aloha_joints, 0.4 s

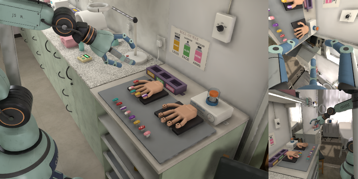R joints -5 -32 131 1 20 23, 397 35 1238, 79 8 -60, 59 -37 72, 81, tips 0 -54 147, 39 23 147, -39 23 147. Torso joints 255. Base. Camera 287 -707 1619, 15 80 -58, 98 -18 -1
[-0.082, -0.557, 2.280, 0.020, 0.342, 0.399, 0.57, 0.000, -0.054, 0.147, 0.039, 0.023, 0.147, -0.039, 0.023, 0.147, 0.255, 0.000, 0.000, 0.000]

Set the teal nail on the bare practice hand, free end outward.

[-0.164, -0.497, 2.332, -0.004, 0.374, -0.073, 0.42, 0.000, -0.037, 0.147, 0.032, 0.019, 0.147, -0.032, 0.019, 0.147, 0.255, 0.000, 0.000, 0.000]
